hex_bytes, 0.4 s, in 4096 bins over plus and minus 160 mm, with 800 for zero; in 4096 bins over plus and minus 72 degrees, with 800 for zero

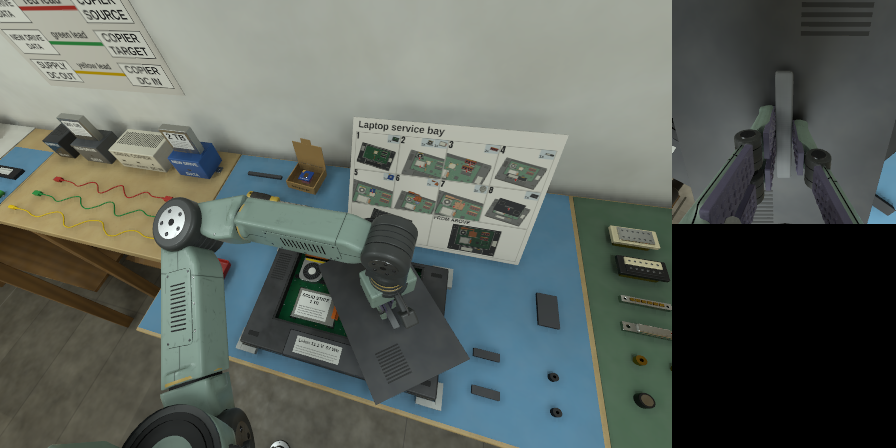R 30 623 204, 0 100 -1, 93 0 37, 13. Base. Camera 1562, -10 83 55, 99 12 0

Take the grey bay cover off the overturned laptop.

65097F8177F9806AE8FFF800800800
